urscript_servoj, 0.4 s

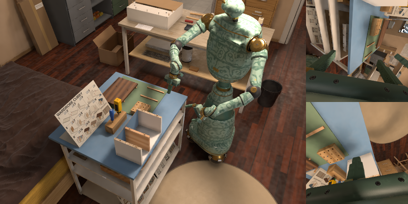R joints 62 16 -68 78 74 -96 69, 549 -84 229, 34 9 -94, -28 96 -1, 0. L joints 48 37 -74 66 -66 45 -9, 503 114 138, 22 -78 -58, 13 -57 81, 110. Torso joints 451. Base. Camera 1537 1065 1562, -43 -58 -69, -81 59 0
servoj([1.0762, 0.2825, -1.1942, 1.3670, 1.2924, -1.6763, 1.1971]) # right
rq_move(255) # right
servoj([0.8451, 0.6380, -1.2980, 1.1546, -1.1448, 0.7900, -0.1627]) # left
rq_move(0) # left
set_torso([0.451])
set_base([0.000, 0.000, 0.0000])

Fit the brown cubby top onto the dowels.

servoj([1.0576, 0.3531, -1.1815, 1.4563, 1.3015, -1.6744, 1.2083]) # right
servoj([0.8655, 0.6556, -1.3420, 1.2456, -1.1935, 0.7118, -0.0405]) # left
set_base([-0.040, -0.066, 0.0204])
